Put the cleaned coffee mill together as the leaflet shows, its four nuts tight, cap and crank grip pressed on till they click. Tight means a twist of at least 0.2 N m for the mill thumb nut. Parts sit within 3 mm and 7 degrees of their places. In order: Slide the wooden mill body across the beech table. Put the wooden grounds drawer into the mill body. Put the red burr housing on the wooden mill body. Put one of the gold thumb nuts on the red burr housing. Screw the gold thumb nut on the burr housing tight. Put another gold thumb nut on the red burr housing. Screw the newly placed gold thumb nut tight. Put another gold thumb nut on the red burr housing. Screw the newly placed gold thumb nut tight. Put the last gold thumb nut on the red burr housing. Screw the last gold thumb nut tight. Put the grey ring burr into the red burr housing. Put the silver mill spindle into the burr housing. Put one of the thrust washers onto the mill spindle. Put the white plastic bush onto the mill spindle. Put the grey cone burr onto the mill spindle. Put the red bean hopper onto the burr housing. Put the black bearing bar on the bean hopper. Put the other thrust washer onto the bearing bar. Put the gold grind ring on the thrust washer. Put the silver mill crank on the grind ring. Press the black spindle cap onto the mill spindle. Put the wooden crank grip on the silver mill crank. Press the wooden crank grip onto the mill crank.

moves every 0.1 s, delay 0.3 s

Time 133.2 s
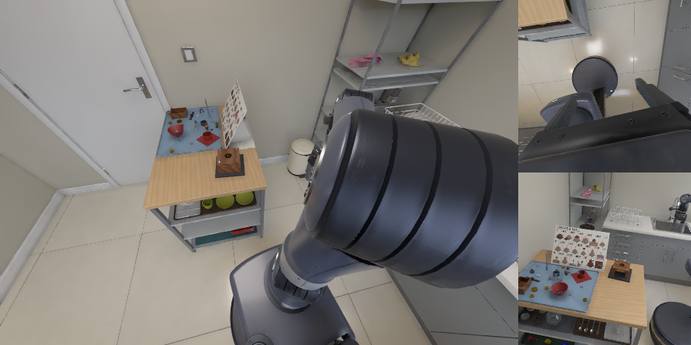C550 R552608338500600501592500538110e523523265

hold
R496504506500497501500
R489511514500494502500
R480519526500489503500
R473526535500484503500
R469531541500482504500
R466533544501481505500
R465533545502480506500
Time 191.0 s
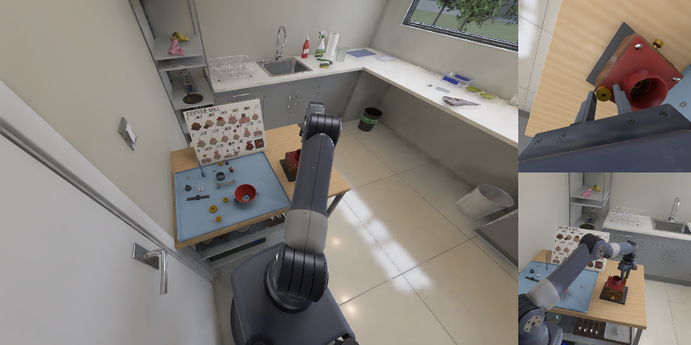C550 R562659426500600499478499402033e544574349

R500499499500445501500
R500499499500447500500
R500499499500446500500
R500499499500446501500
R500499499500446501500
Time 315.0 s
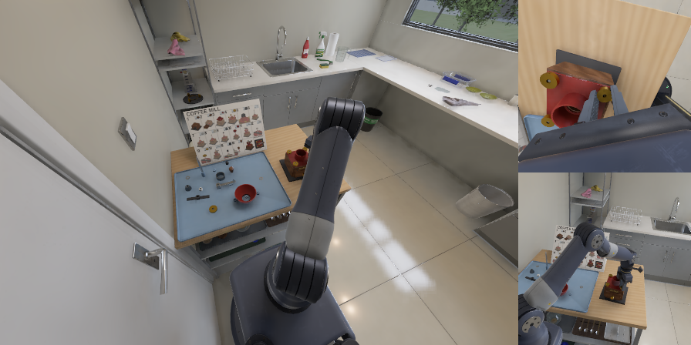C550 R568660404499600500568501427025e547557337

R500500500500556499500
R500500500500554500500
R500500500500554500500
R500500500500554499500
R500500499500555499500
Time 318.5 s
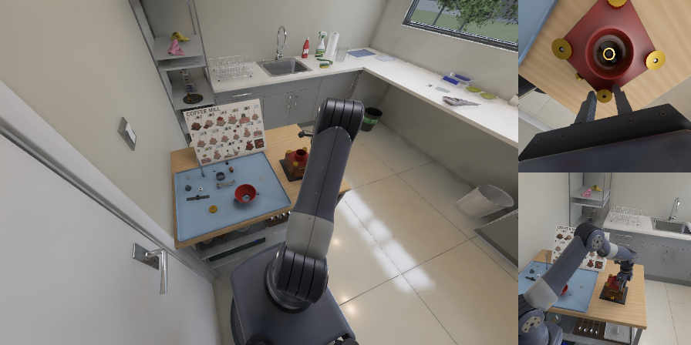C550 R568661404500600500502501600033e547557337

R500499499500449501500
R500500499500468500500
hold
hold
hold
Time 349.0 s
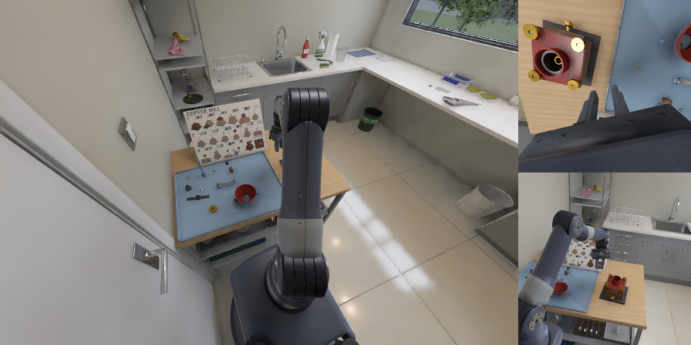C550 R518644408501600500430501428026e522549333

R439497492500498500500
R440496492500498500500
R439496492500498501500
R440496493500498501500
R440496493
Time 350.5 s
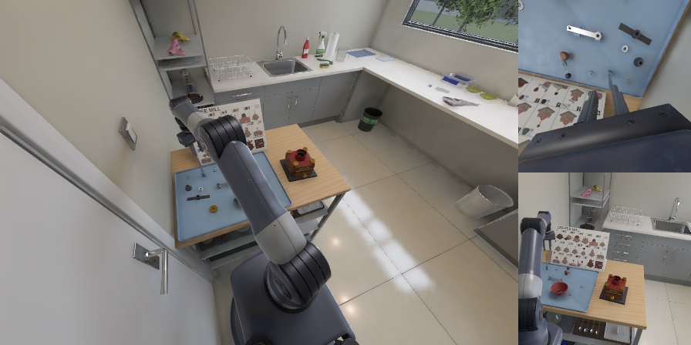C550 R426640396500600500437500422026e477568331

R502499499500500500500
hold
hold
hold
hold
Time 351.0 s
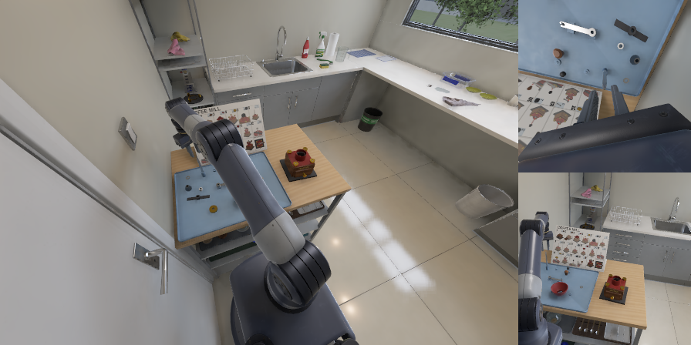C550 R424641396500600500437500422026e476569332

hold
hold
R501509500
R501520500
R501525500
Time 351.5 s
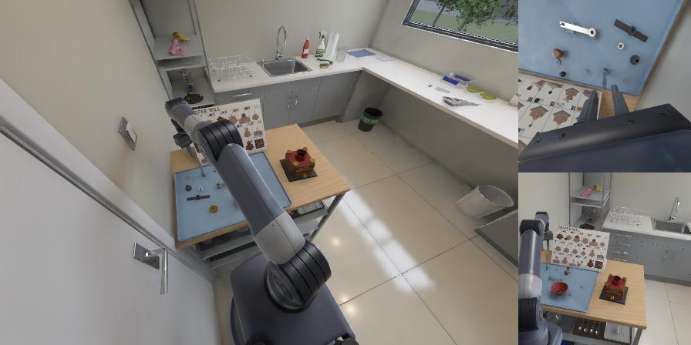C550 R424641396500600500437500422026e476569332

R501525499
R501522499
R501518499
R502514499
R502510499
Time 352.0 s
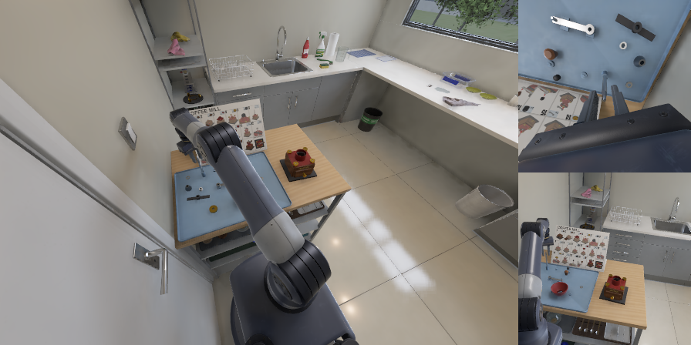C550 R424654396500600500437500422026e475573333

hold
R501500500
R501499500500500501474
hold
R501499499
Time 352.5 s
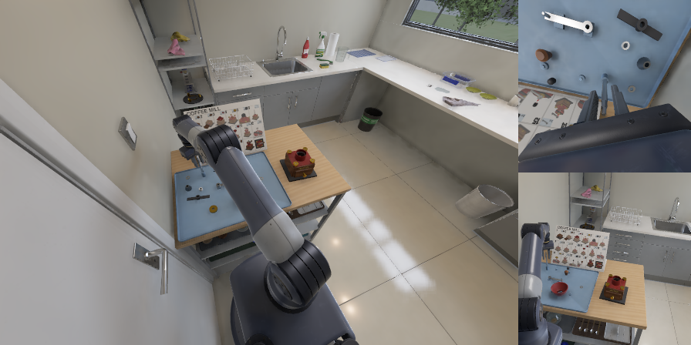C550 R424659396500600500437500422026e474575334

hold
hold
hold
hold
hold
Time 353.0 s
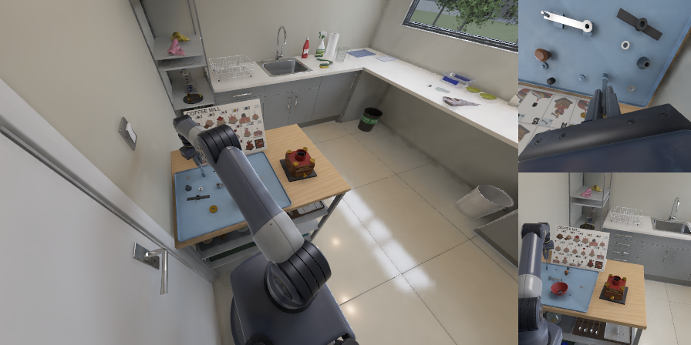C550 R424659396499600500437500422009e474575334

hold
hold
R502499499
hold
R502499500
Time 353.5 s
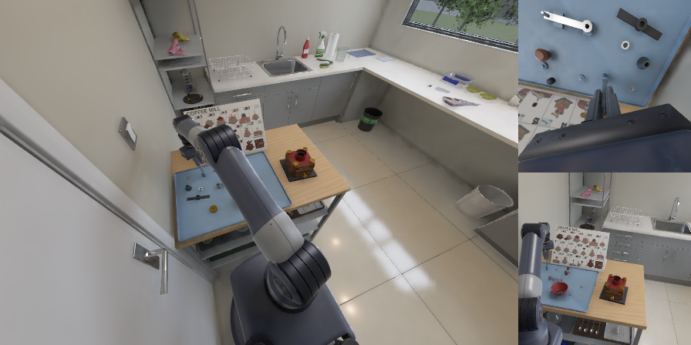C550 R424659396500600500437500422009e474575334

hold
hold
R502487499
R503473500
R512461501
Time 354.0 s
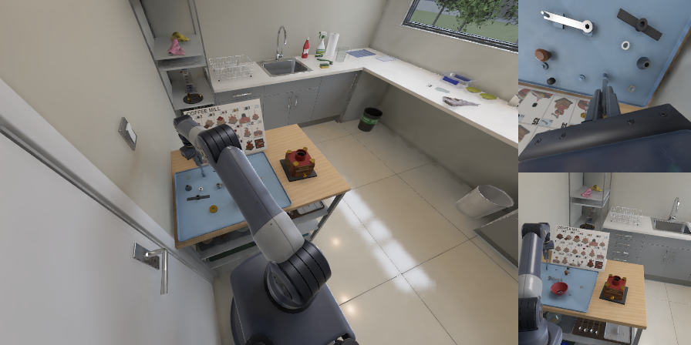C550 R424659396499600500437499422009e474574334

R525457502500501499500
R543466505501502499500
R556478506500503500500
R563486507499503500500
R562488507500502500500
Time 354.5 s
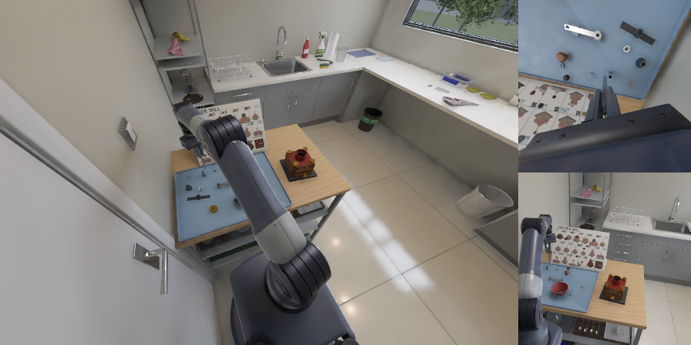C550 R434641398500600501436500423009e482563331

R563489507500503500500
R563488506500503500500
R562489506500503499500
R563489506500503499500
R563489506500503500500
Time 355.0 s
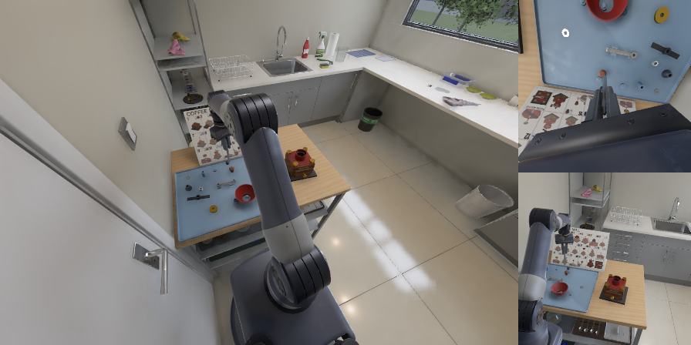C550 R465636401499600500432499427009e497551329

R563488507500503500500
R562489506
R563489506500502499500
R563489506500503500500
R562489506500503500500
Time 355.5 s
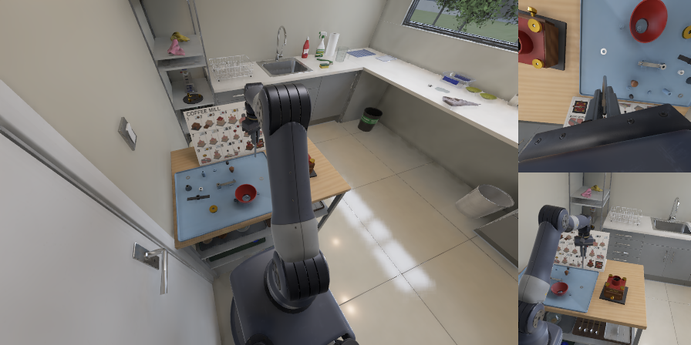C550 R502630406499600500428500430009e516545327

R562489506500503500500
R561490506500503499500
R558493506500503499500
R552495504500502500500
R540497503500502500500
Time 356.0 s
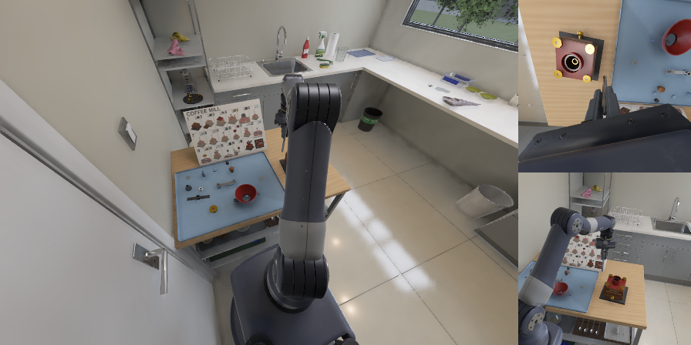C550 R536624410499600500425500434009e530545329

R525498502
R512499501
hold
hold
hold
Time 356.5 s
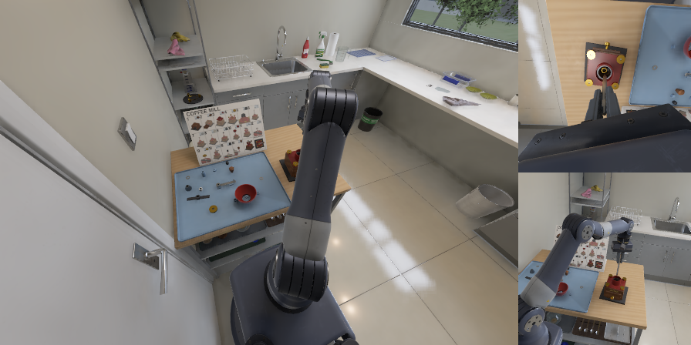C550 R555623412499600500423499436009e538549332

hold
hold
R498499498
hold
hold
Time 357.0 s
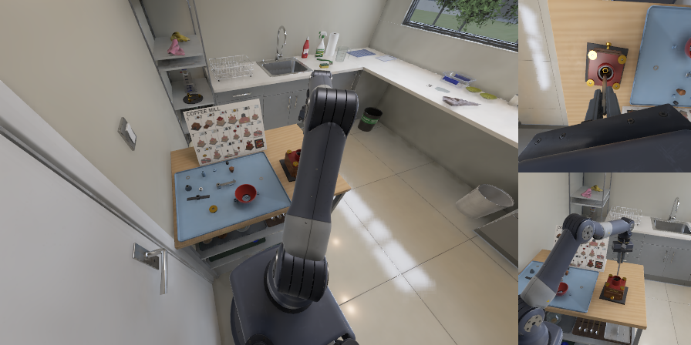C550 R555623412499600500423500436009e538549332

hold
hold
hold
hold
hold
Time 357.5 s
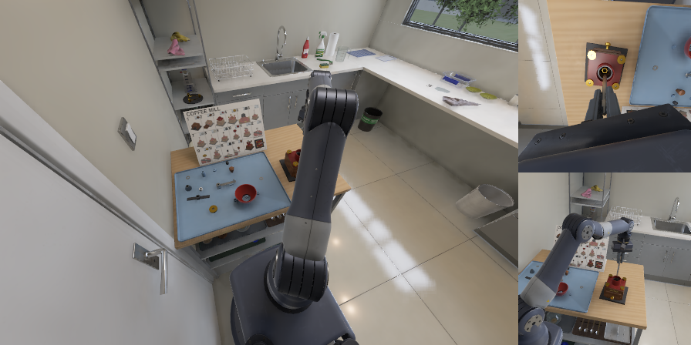C550 R554623412499600500423500436009e538549331

hold
R500509499
R500519499500500499500
R499524498
R499525498
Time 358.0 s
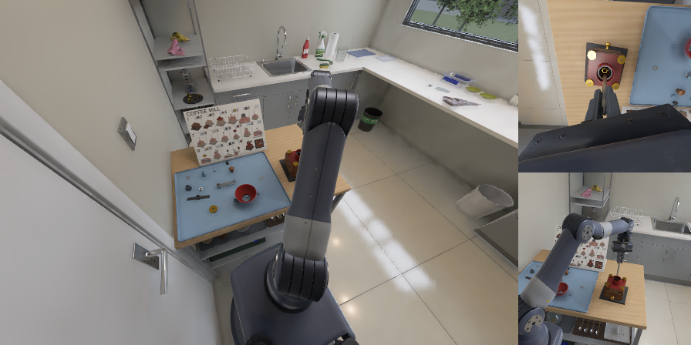C550 R554624412499600500423500436009e538549332

R500522498500500499500
R500517499
R500511499
R500507499
R500506498
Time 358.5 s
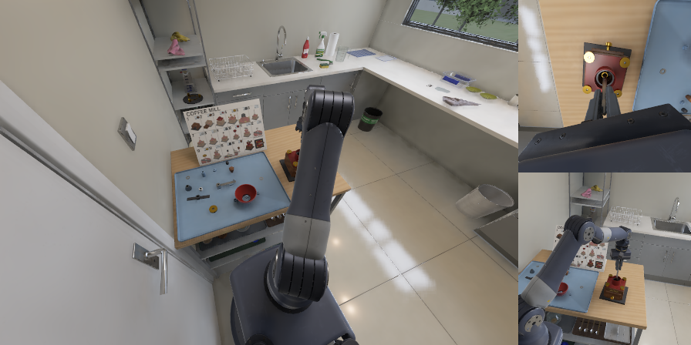C550 R554637412501600500423501437009e538551334

R500507498
R500508499
R500507499
hold
hold
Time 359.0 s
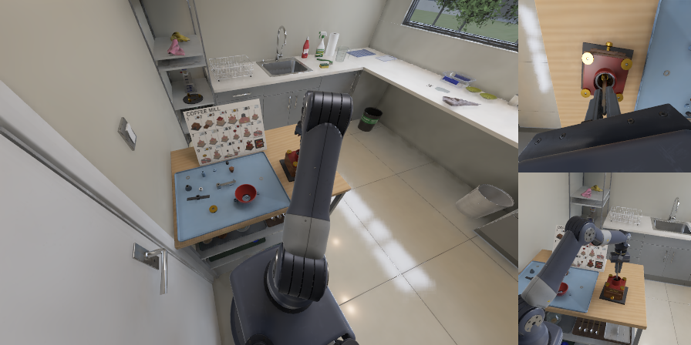C550 R554642411501600500423501437009e538553335

hold
hold
R500499499500500500513
hold
hold
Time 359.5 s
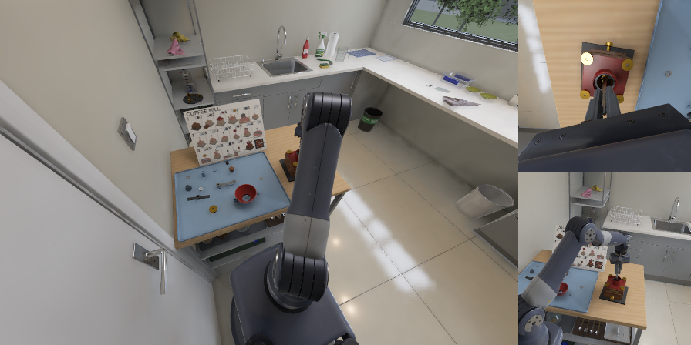C550 R554643411501600500423501437009e538553336

hold
R500497499
R500486499
R499472499
R495458498
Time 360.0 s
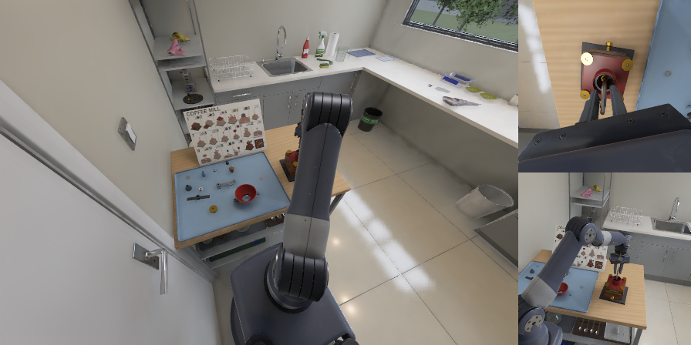C550 R554642411501600500423501437022e538553335

R488454495500500500516
R470475488
R454504481
R450528480
R456541483
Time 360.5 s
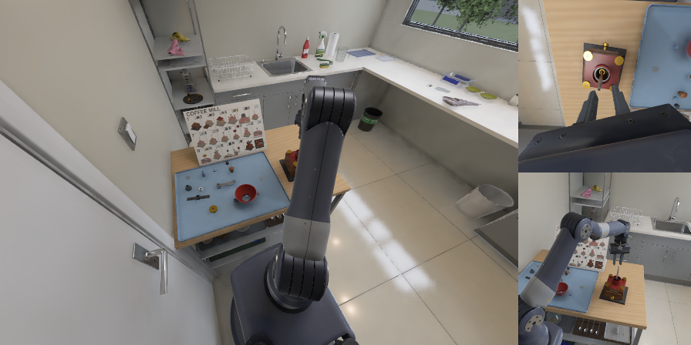C550 R547625409501600500423501437037e534546329

R459548484500500501500
R460547484
R459548483
R460547483
R462544484
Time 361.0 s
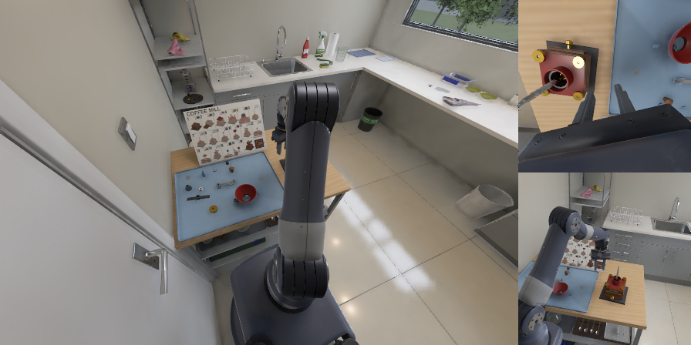C550 R525644400501600500423501437038e526544328

R466539486501500501500
R475530489
R484519493
R493508496
R498503498
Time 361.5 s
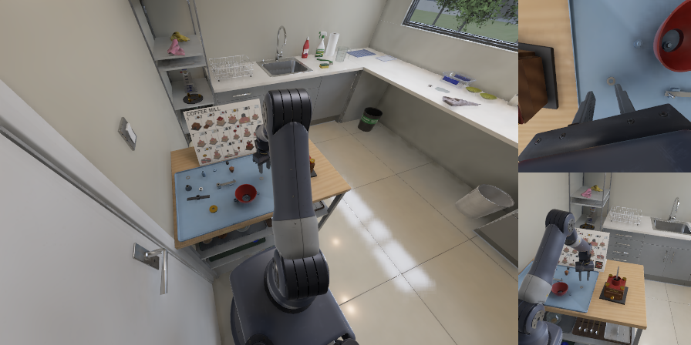C550 R504669392501600500423501437038e514551334

hold
hold
hold
hold
R501499500
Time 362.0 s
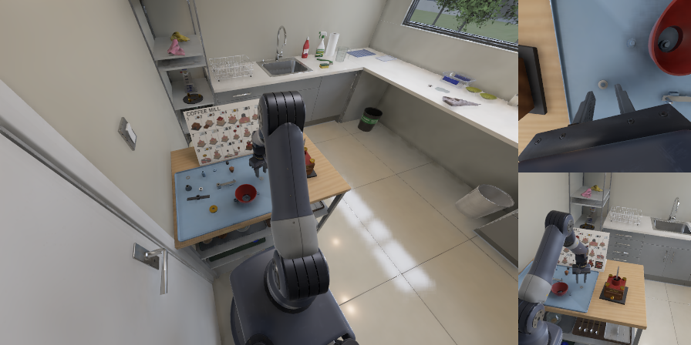C550 R502672391500600500423501437038e513552335

R502499500
hold
hold
hold
hold
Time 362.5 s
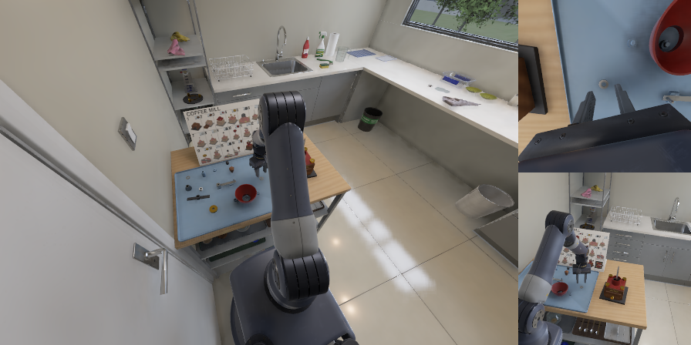C550 R503672391500600500423500437038e513552335

hold
hold
hold
hold
R500508500500500500491
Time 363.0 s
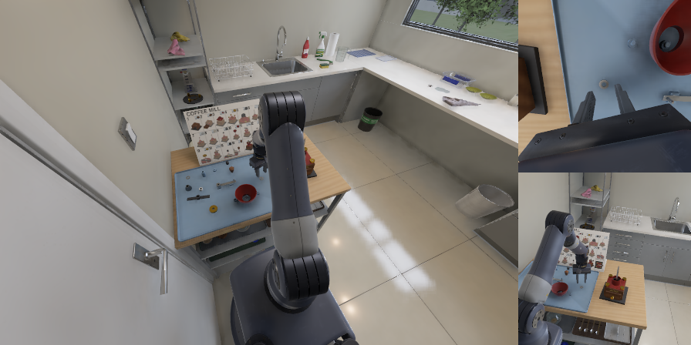C550 R503672391500600500423500437038e513552335

R501517501
R501521501
R501519501500499501500
R500515500
R501511499
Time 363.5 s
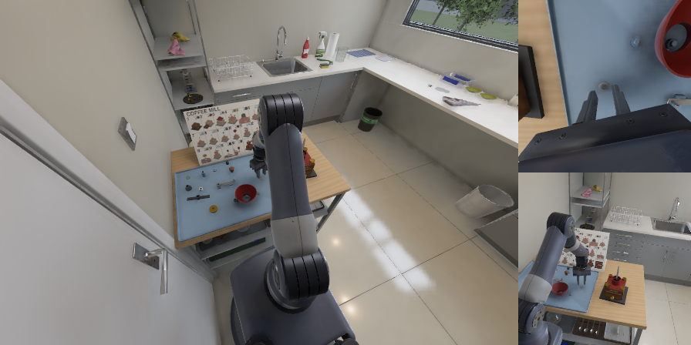C550 R503677392500600500422500437029e513554337

R500505499
hold
R500500499500500500480
hold
hold
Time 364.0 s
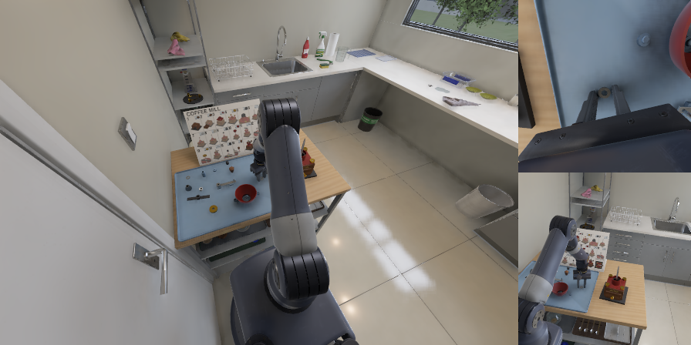C550 R503683392500600500423500436029e512559341

hold
hold
hold
R503489501
R508476502
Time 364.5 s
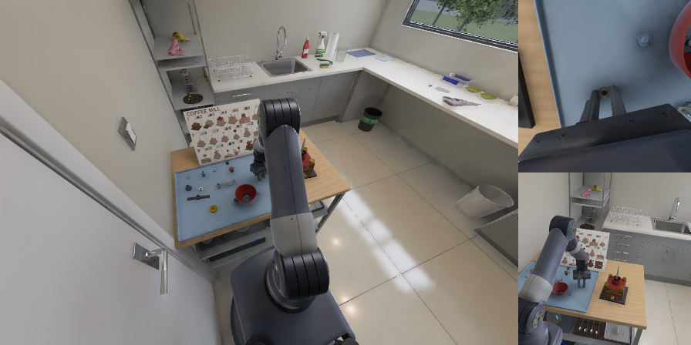C550 R503683392500600500423500436021e512559341

R517464505500498500500
R526457508500497500500
R532454511500497500500
R535451512500496500500
R535453511499496500500
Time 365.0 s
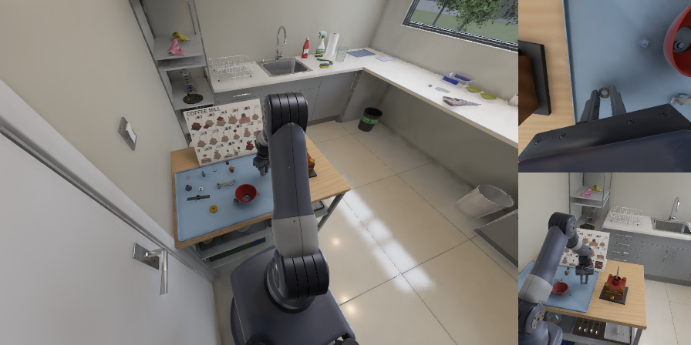C550 R510669394500600500425500434021e517552335

R536454512500496500500
R537453512500497500500
R536453511500497500500
R537452512500496499500
R537457512500496499500
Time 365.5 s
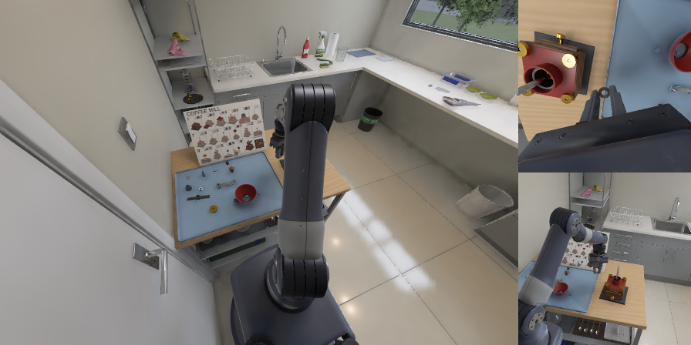C550 R529643401499600500430499429021e527544328

R539469513500497500500
R540483513500497500500
R532496510
R522501506500499500500
R510502503
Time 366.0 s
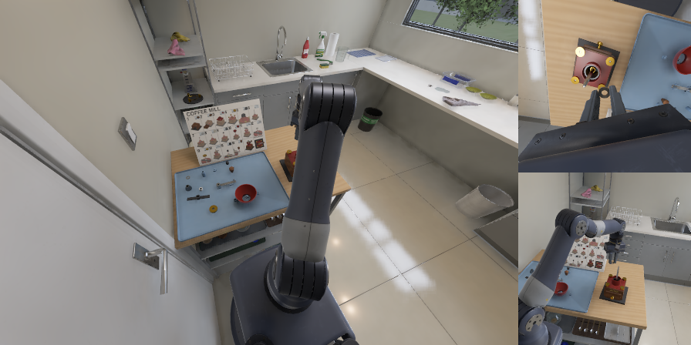C550 R549624409499600500435500424021e536546329

hold
R500499499
hold
hold
hold
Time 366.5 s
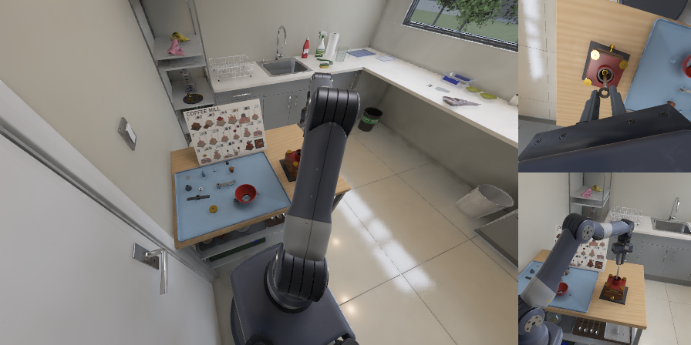C550 R555624411499600500435500424021e538548331

R499500499
hold
hold
hold
hold
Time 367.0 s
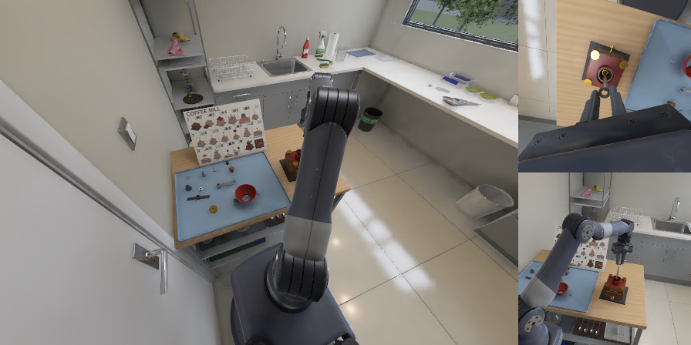C550 R555624411499600500435500424021e538548331

hold
hold
hold
hold
R498507501
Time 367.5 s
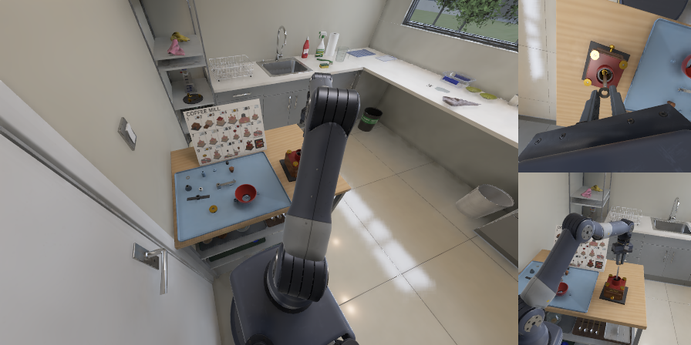C550 R555624411499600500435500424021e538548331

R496513502500500499500
R497512501
R499508500
R500508499
R500510499
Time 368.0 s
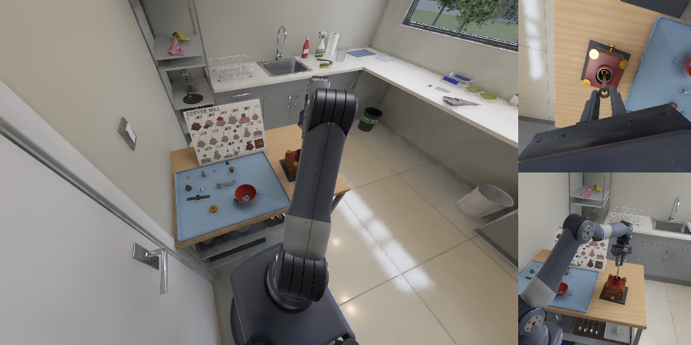C550 R554629412500600500435500424021e538549332

R500515499
R500519499
R500521499
R500521499
R500521499
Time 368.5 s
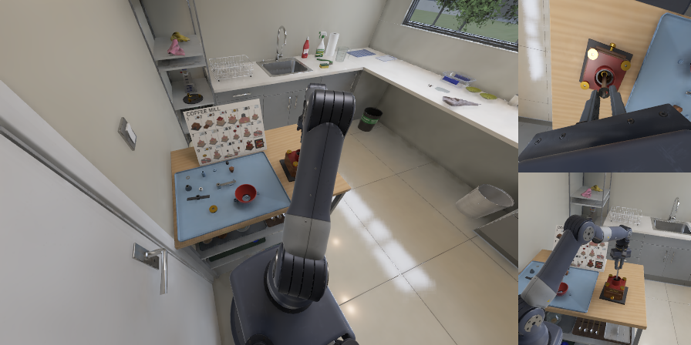C550 R554636412500600500435500424021e538551334

R499519499
R499515499
R500509499
R500504499
R500501499
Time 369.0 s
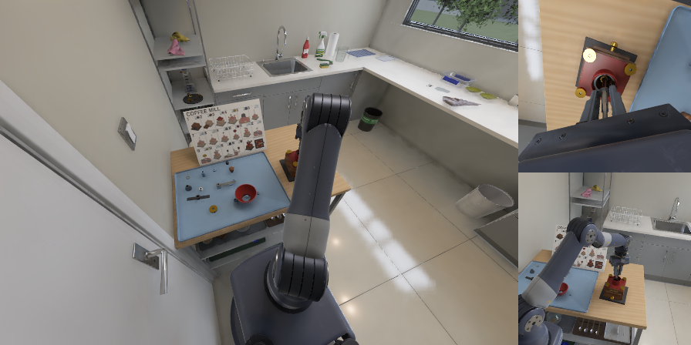C550 R554647412500600500435500424021e539554337

hold
hold
R500499499500499500513
hold
R500499499500500500500
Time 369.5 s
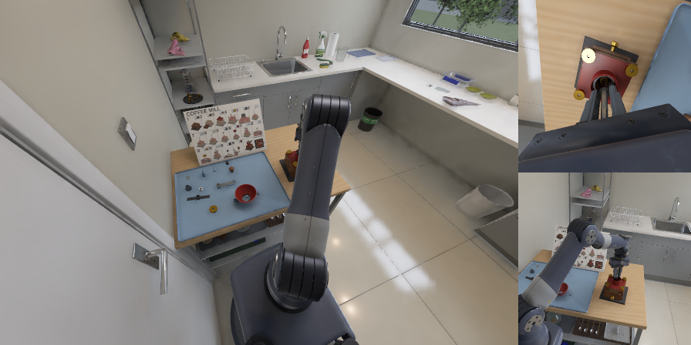C550 R554648412500600500435500424021e539555337

hold
R500497499
R500486500
R500471500
R500455499
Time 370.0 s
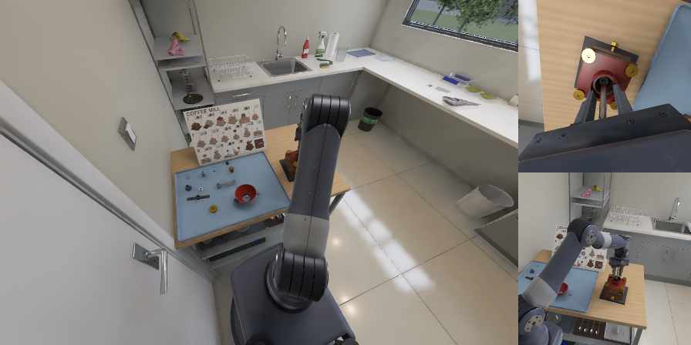C550 R554648412500600500436500423034e539555337

R497446498
R481456493
R462475488500499500500
R448498485
R441513483500498500500
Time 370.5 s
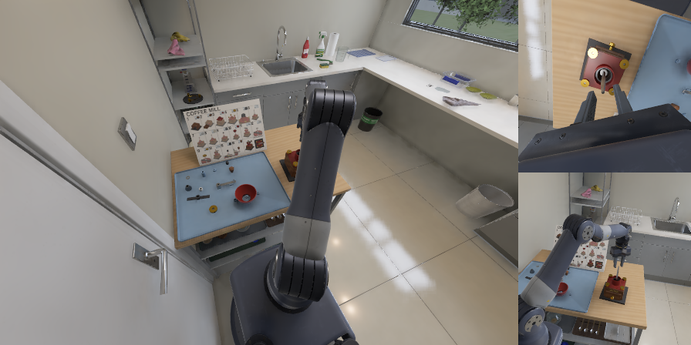C550 R550626411500600500436500423034e536548331

R441521482
R442522482500498500500
R442523482
R441523482500498501500
R441522482500498501500
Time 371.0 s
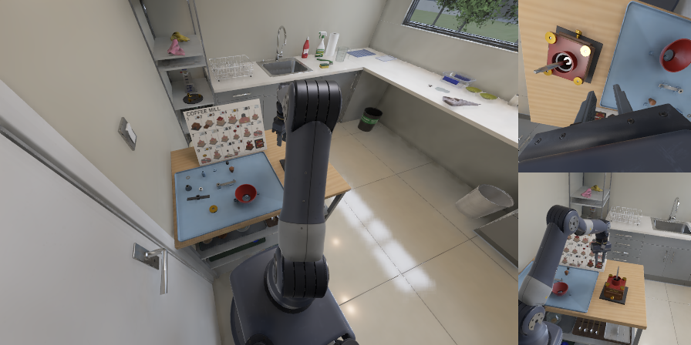C550 R523631403501600500438500422034e525542325

R442522483
R441523483500498500500
R442523482
R441523482500498501500
R442523482
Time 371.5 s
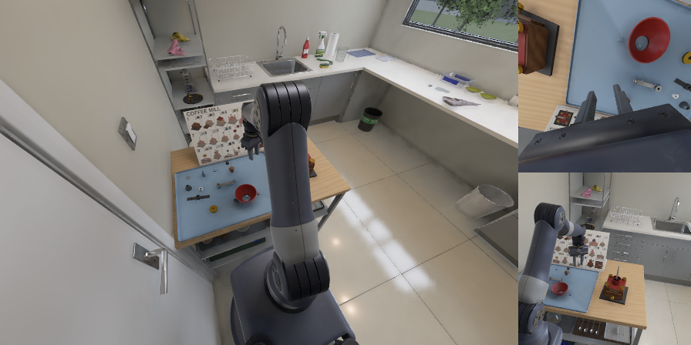C550 R488646392501600500441500420034e508543324

R443522483500499501500
R443522483500498501500
R442523482
R442523482501498500500
R447520483
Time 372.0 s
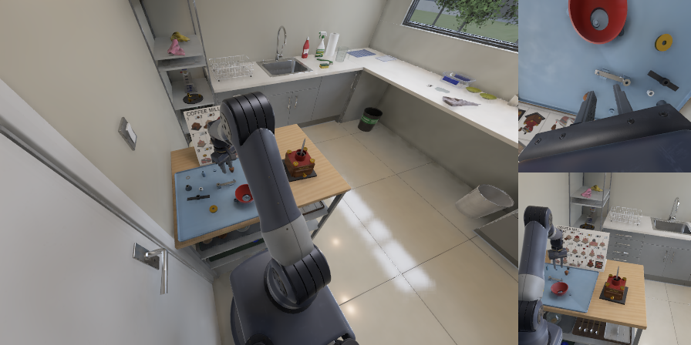C550 R455658383500600499443500418034e491551325

R452518485500499501500
R463514488500499501500
R477509493500499501500
R490504496
R498501498
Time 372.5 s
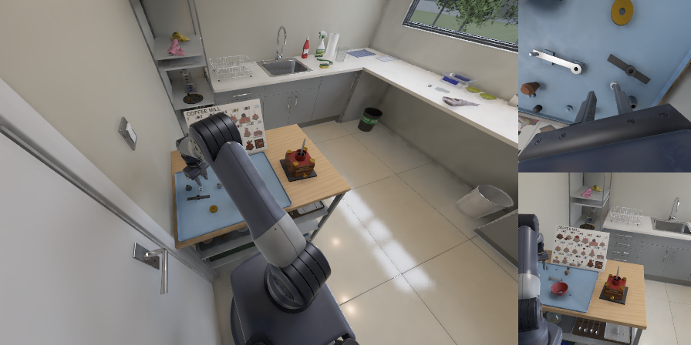C550 R428670374501600500445500416034e474563324

R501498500
hold
hold
hold
R502498500
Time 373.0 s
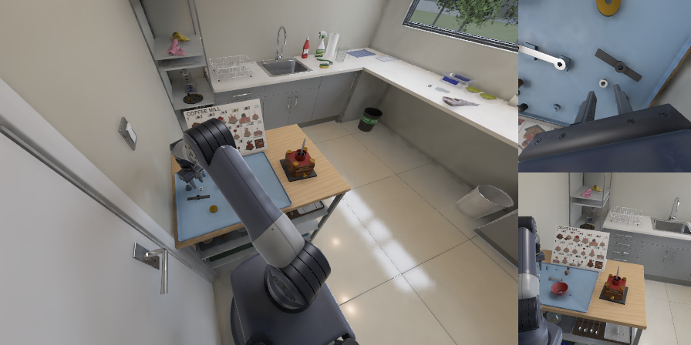C550 R425671373500600500446500416034e472564324

R503498500
hold
hold
hold
hold
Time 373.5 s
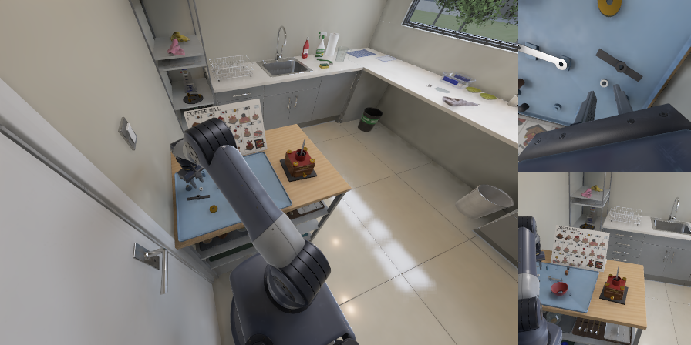C550 R425671373500600500446500416034e473564324

hold
hold
hold
hold
R501508499
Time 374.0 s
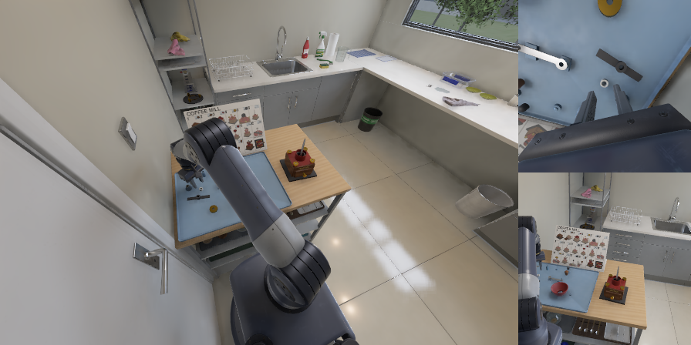C550 R425671373500600500446500416034e473564324

R502517499
R502520499
R502518499
R501514499
R501510499
